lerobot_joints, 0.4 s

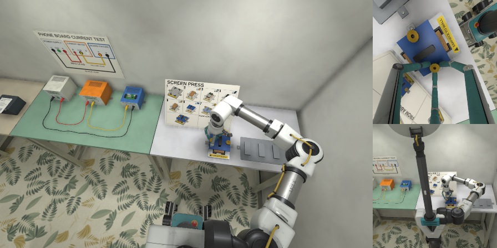R joints 90 38 -92 94 -92 87 121, 529 -107 49, -1 0 -100, -42 91 1, 26, tips 0 -20 199, 16 11 200, -16 9 199. Torso joints 339. Base. Camera 83 -1 998, 50 5 -87, 10 -100 0
{"j1.pos": 90.2, "j2.pos": 38.5, "j3.pos": -91.9, "j4.pos": 94.0, "j5.pos": -92.0, "j6.pos": 86.8, "j7.pos": 120.5, "grip.pos": 15, "thumb_x.pos": 0.0, "thumb_y.pos": -19.6, "thumb_z.pos": 198.8, "index_x.pos": 15.9, "index_y.pos": 11.1, "index_z.pos": 199.7, "middle_x.pos": -16.5, "middle_y.pos": 9.4, "middle_z.pos": 199.4, "t1.pos": 339.4, "forward.pos": 0.0, "left.pos": 0.0, "turn_left.pos": 0.0}

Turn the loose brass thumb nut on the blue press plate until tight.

{"j1.pos": 91.0, "j2.pos": 38.5, "j3.pos": -92.6, "j4.pos": 94.2, "j5.pos": -91.7, "j6.pos": 86.5, "j7.pos": 58.1, "grip.pos": 16, "thumb_x.pos": 0.0, "thumb_y.pos": -19.9, "thumb_z.pos": 198.3, "index_x.pos": 17.7, "index_y.pos": 11.3, "index_z.pos": 199.1, "middle_x.pos": -18.4, "middle_y.pos": 10.9, "middle_z.pos": 199.0, "t1.pos": 339.7, "forward.pos": -0.1, "left.pos": -0.1, "turn_left.pos": 0.0}
